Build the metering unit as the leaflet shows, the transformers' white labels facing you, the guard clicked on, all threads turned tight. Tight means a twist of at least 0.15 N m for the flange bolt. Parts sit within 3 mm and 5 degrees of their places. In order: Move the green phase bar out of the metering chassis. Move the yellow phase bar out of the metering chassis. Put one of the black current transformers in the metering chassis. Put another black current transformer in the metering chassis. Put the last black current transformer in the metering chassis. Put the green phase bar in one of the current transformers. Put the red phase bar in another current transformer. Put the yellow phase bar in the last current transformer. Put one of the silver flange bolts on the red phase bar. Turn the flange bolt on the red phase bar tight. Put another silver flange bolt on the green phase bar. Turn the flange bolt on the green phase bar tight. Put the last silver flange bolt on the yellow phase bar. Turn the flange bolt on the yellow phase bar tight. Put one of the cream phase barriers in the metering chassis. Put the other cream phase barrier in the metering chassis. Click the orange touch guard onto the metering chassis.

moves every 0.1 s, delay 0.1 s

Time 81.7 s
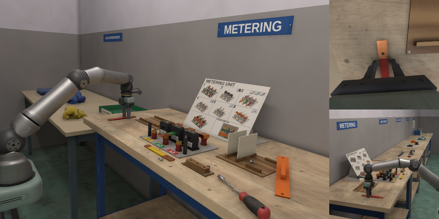C512 R447593634500600500561500421042e399529558

hold
hold
hold
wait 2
R500491500
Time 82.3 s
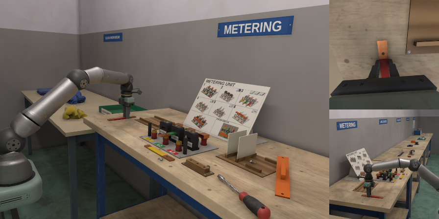C512 R447593634500600500561500421025e399529558

R499481499500502500500
R497476491500511500500
R494478483500522500500
R493483478500533500500
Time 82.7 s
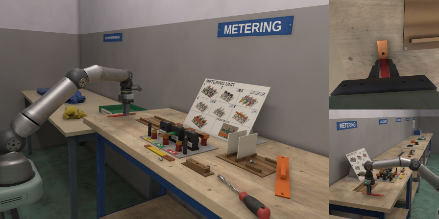C512 R446585632500600500551500414025e396525554

R492487477500540500500
R493490477499542501500
R493490479500543501500
R494491482500543500500
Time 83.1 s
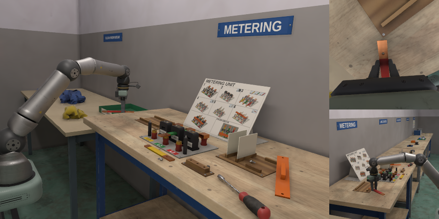C512 R443580622500600500493500400025e389515547

R494491482500543500500
R494492482500543501500
R494491482500543501500
R494491483500543500500
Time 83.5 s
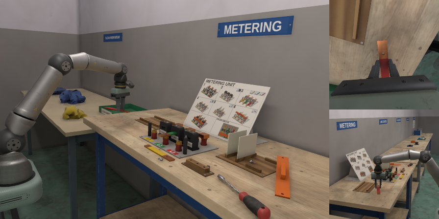C512 R440577615500600501439501421025e384511544

R494492483499543500500
R495492483500542500500
R495492483500543500500
R493491482500543501500
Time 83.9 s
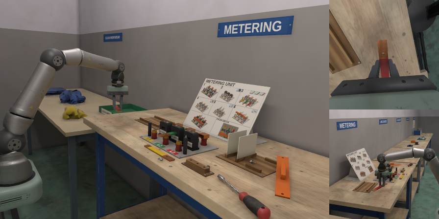C512 R438573606501600500402501483025e376505539

R493491481500543501500
R494490480500543500500
R494490479500541500500
R493491479500537500500
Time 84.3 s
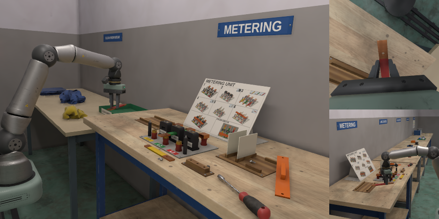C512 R435570599500600500408500540025e371502535

R493491480500531500500
R495493484500523500500
R497495489500515500500
R498497495500507500500
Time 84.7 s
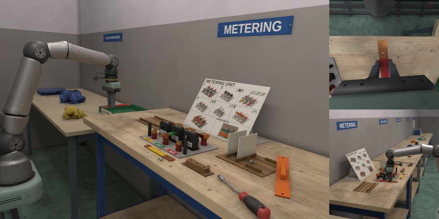C512 R432567590500600500437500578025e366499529

hold
R500499500
hold
R500499500500500499500 B500499500
B500495500
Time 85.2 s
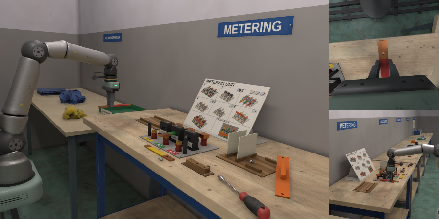C512 R432566589500600499442501582025e365499528

B500488500
B500479500
B500470500
B500462500
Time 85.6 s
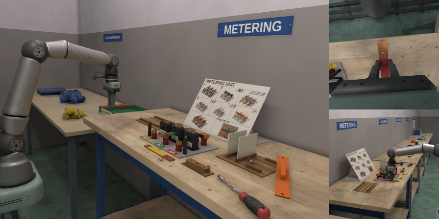C512 R436566584501600499442501582025e370499521

B500456500
B501449500
B501444500
B499439500
